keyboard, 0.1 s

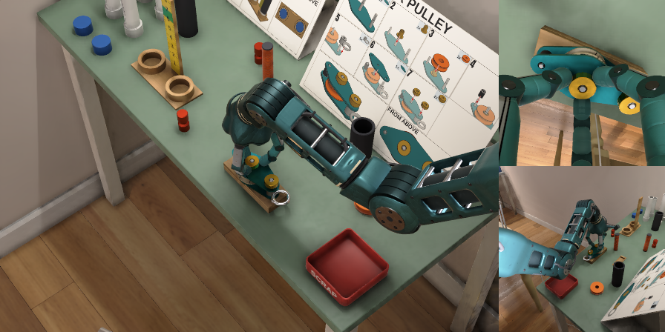R -33 1250 961, 0 100 0, 53 0 -85, 25, tips 0 -20 152, 18 11 152, -18 10 152. Base. Camera 1316, -2 80 60, 100 3 0

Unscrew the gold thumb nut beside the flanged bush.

> e9 z3 thumb 0 -1 1 index 0 0 1
